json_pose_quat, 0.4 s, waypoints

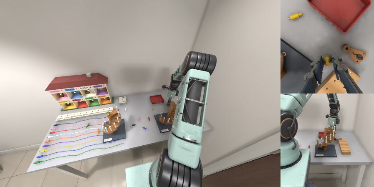R 527 -265 69, 0 -1 -100, 82 -57 1, 23. Base. Camera 2 118 729, 73 -15 -67, -21 -98 0
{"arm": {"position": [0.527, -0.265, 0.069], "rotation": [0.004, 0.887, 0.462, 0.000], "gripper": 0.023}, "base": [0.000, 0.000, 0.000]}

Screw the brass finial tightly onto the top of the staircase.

{"arm": {"position": [0.482, -0.242, 0.222], "rotation": [0.002, 0.856, 0.517, -0.003], "gripper": 0.000}}
